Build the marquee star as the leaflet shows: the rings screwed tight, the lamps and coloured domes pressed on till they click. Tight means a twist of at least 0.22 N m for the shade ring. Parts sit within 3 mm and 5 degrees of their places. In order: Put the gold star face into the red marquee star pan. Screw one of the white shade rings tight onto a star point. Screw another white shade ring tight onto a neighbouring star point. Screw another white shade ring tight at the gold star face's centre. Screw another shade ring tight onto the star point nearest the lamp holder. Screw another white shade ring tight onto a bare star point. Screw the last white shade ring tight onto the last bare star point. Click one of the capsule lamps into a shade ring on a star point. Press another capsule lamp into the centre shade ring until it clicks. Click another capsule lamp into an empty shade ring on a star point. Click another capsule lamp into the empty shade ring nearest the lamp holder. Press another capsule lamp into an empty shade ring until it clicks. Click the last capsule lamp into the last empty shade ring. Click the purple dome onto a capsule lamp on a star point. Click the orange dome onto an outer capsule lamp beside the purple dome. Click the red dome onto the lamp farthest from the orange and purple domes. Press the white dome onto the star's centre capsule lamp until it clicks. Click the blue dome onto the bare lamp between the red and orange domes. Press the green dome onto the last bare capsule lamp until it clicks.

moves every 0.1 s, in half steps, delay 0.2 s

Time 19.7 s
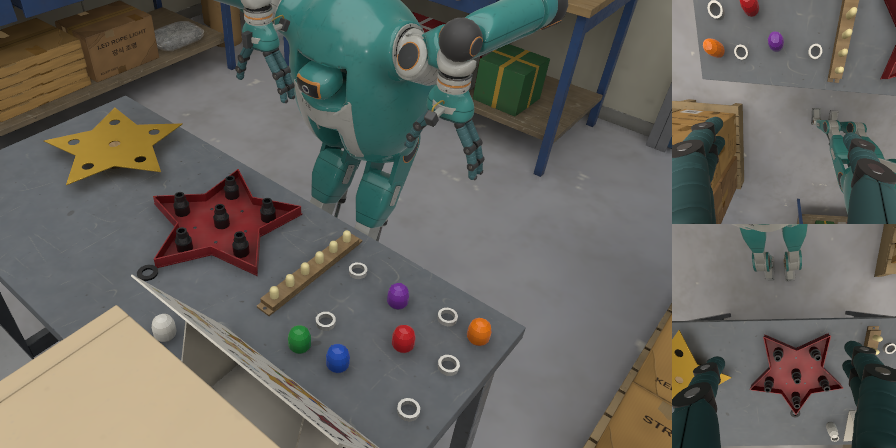C542 R461670561500600500577500436126t500425646i512574647m488574647e409625611 L553672492499600499423500564126t500575645i512426647m488426647e604619547

hold
R502490502e499510494 L502490502e506502499
R503470504498500502500e502520486 L504472503498500502500e517502492
R503454504e510514487 L504454503e526500483
R504450503498500502500e519502496 L502450502498500502500e526512467
R500464500e522502503 L504458501498500498500e521572430
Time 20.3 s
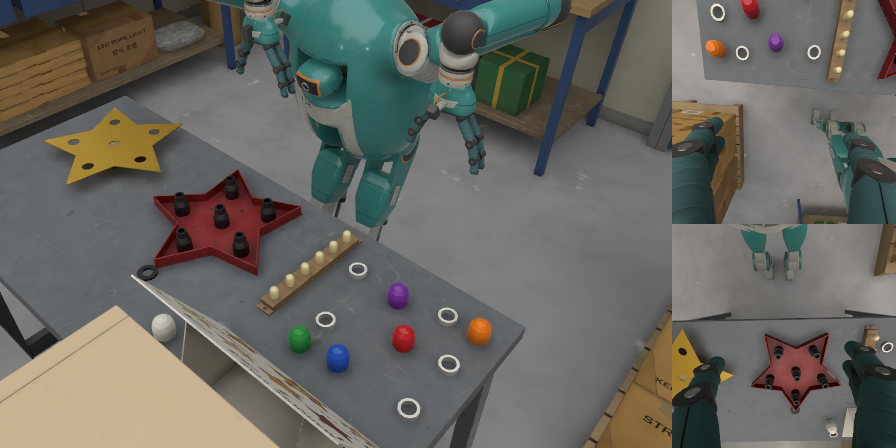C542 R462665561499600499577500436126t500425646i512574647m488574647e409627610 L553667492498600498423500564126t500575645i512426647m488426647e606619546

R497486496502500498500e518518498 L501484496502500498500e502616411
R495506491504500497500e509534489 L491508491504500497500
R495514493e502528488 L495518493
hold
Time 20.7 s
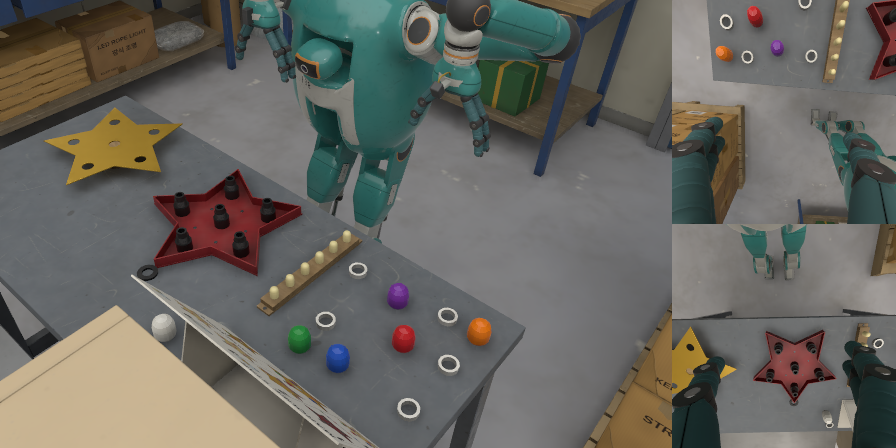C542 R462658561499600499577500436126t500425646i512574647m488574647e413628610 L554660492498600498423499564126t500575645i512426647m488426647e610631534

hold
hold
L500500500 B501499500
B508496499
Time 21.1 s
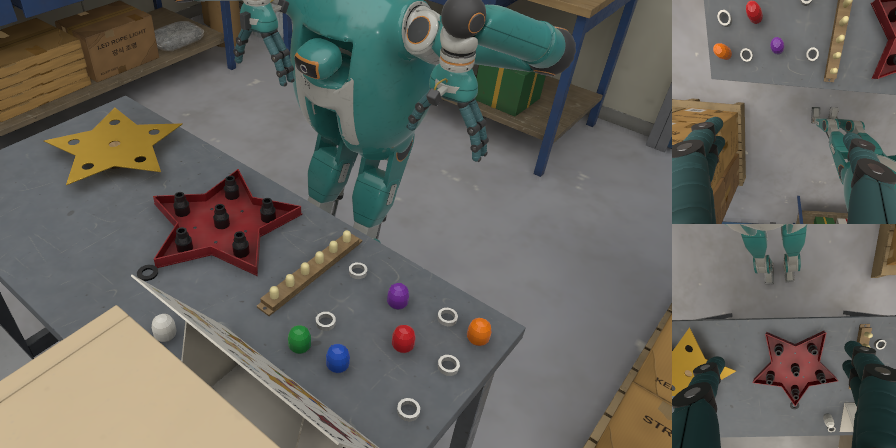C542 R461660561500600500577500436126t500425646i512574647m488574647e413632608 L553661492500600499423500564126t500575645i512426647m488426647e608636531

B520489497
B532481495
B543475494
B549471493
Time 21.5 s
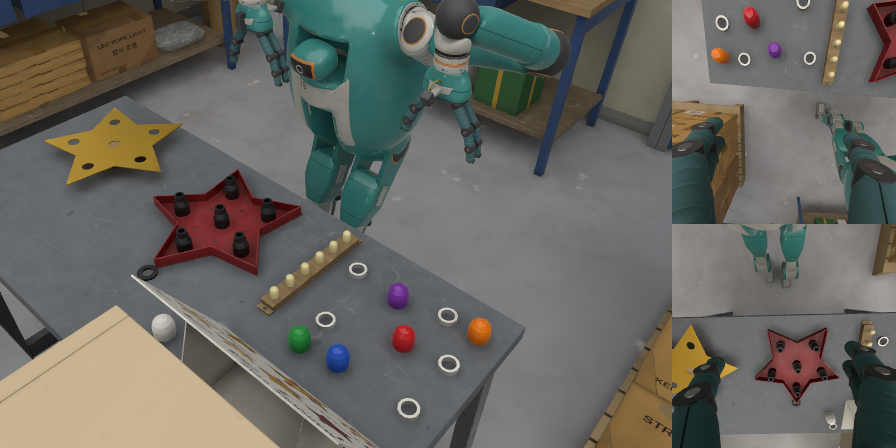C542 R456659559499600500577501436126t500425646i512574647m488574647e409631607 L548661490499600499423500564126t500575645i512426647m488426647e604636529

B552470493
B550471493
B545474493
B537478494
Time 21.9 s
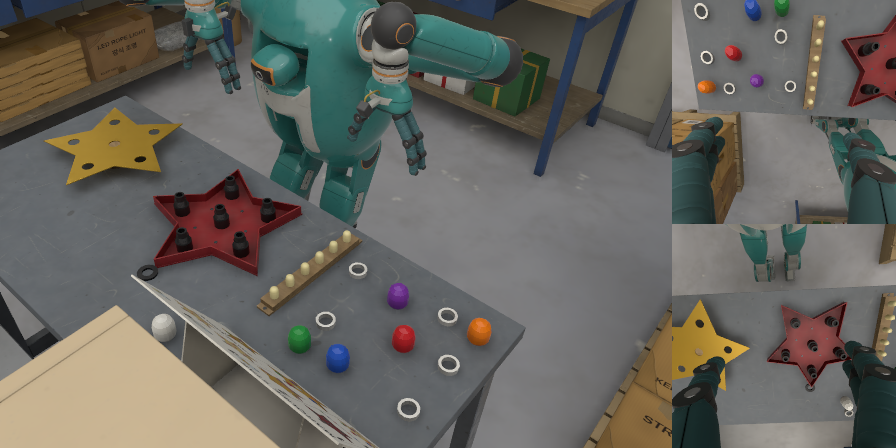C542 R430660552500600500575500434126t500425646i512574647m488574647e387632602 L520661481500600499425500566126t500575645i512426647m488426647e580636519

B525485496
B512493499
hold
hold
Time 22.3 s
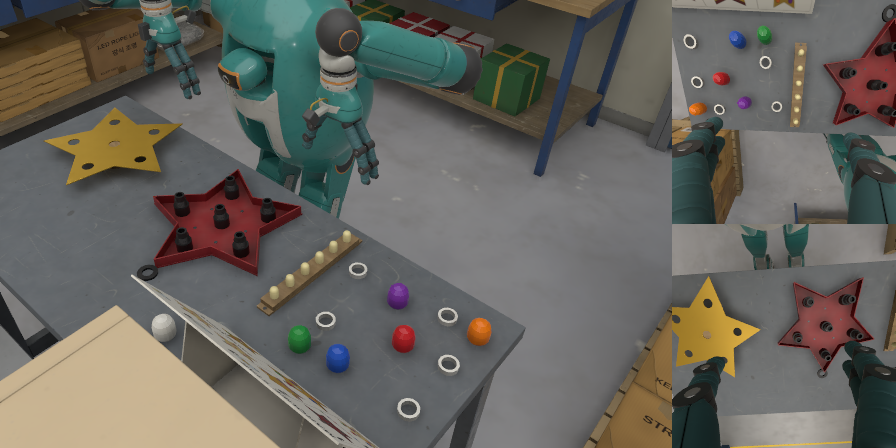C542 R412660547500600500574500433126t500425646i512574647m488574647e368631598 L501661475500600499426501567126t500575645i512426647m488426647e560636512

hold
hold
hold
hold
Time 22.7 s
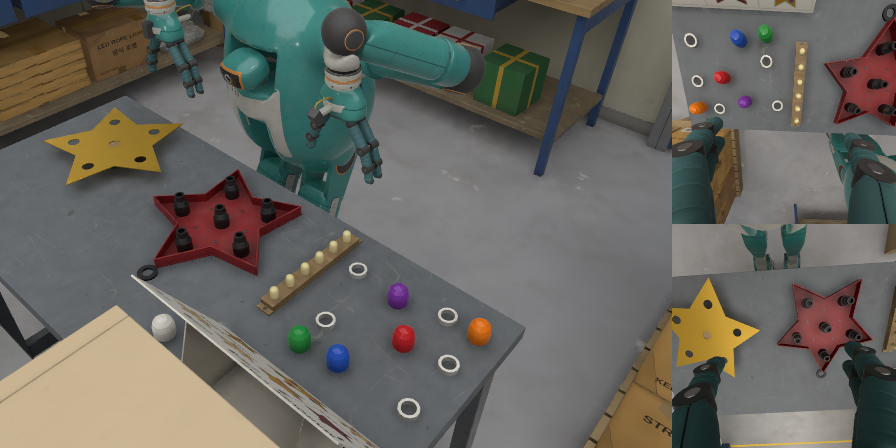C542 R414660548499600500574500433126t500425646i512574647m488574647e368631597 L503661475499600499426500567126t500575645i512426647m488426647e559636512

hold
hold
hold
R483510508500506500500t500501500i500499500m500499500e486496518 L478508515500492500500t500498500i500502500m500502500e496496499
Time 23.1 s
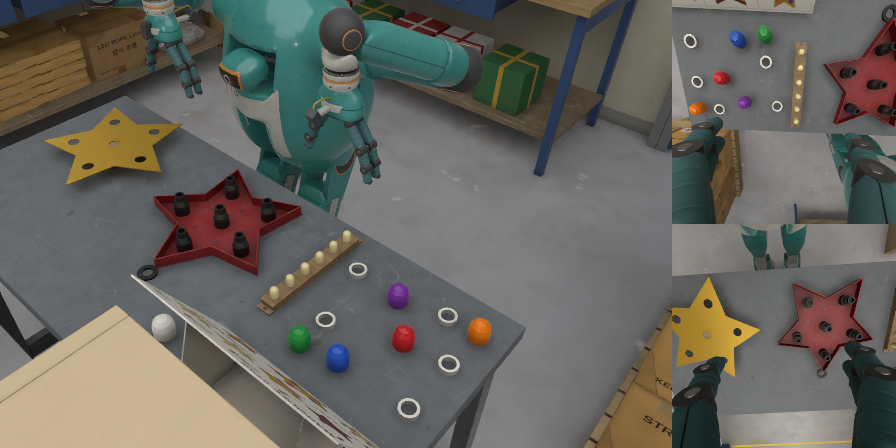C542 R414660548500600500574500433126t500425646i512574647m488574647e368631597 L503661475500600499426500567126t500575645i512426647m488426647e559636512

R466522516500512500500t500505500i500495500m500495500e469490536 L455518532500484500500t500495500i500505500m500505500e491496495
R452530524500516500500e461484551 L433528550500478500500t500495500i500505500m500505500e482500486
R444536527500518500500t500504500i500496500m500496500e460480559 L417536562500472500500t500495500i500505500m500505500e469506476
R438538528500522500500t500504500i500496500m500496500e459486565 L411536567500468500500t500496500i500504500m500504500e458508468
